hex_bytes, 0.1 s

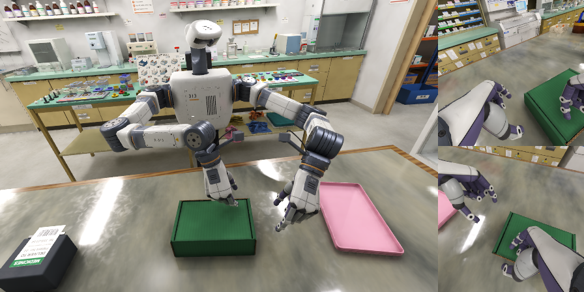R 27 464 447, 40 84 36, 0 39 -92, 21, tips 14 23 125, 15 74 126, 6 44 74, -10 40 66, -21 39 60. L 137 450 357, -45 89 9, 17 -2 99, 44, tips 15 -7 125, 15 -88 126, 6 -44 74, -10 -40 66, -21 -39 60. Base. Camera 569, -3 53 85, 100 5 0

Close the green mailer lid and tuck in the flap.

7487EF75D7607E87CDCF48008008008037ED7FD80080080080080080080080080081D7F78047EC7B38C69618008218008007EA8007F38007FF7F38007FF800800800800800800
